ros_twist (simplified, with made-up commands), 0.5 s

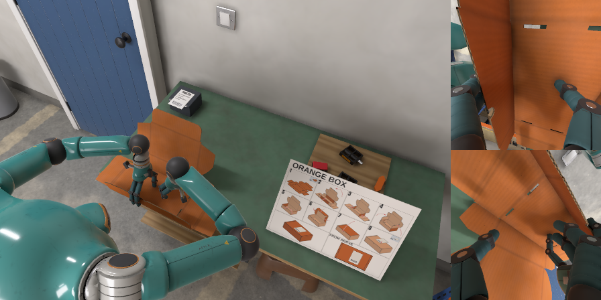R 441 -99 104, 19 21 -96, -75 67 0, 89, tips 0 -54 146, 12 53 147, -12 52 147. L 403 37 34, -25 -8 -96, 97 -2 -25, 98, tips 0 57 145, 12 -58 147, -12 -58 146. Base. Camera -62 -530 1161, 56 27 -79, 44 -90 1

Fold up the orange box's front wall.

right_twist: {linear: {x: -0.108, y: -0.028, z: 0.032}, angular: {x: 0.11, y: -0.49, z: 1.50}}
right_gripper: {position: 0.090}
right_thumb: {thumb_x: 0.000, thumb_y: 0.000, thumb_z: 0.000}
right_index: {index_x: 0.000, index_y: 0.000, index_z: 0.000}
right_middle: {middle_x: 0.000, middle_y: 0.000, middle_z: 0.000}
left_twist: {linear: {x: 0.000, y: 0.000, z: 0.000}, angular: {x: 0.00, y: 0.00, z: 0.00}}
left_gripper: {position: 0.104}
left_thumb: {thumb_x: 0.000, thumb_y: 0.006, thumb_z: 0.001}
left_index: {index_x: 0.000, index_y: 0.000, index_z: 0.000}
left_middle: {middle_x: 0.000, middle_y: 0.000, middle_z: 0.000}
cmd_vel: {linear: {x: 0.000, y: 0.000}, angular: {z: 0.000}}
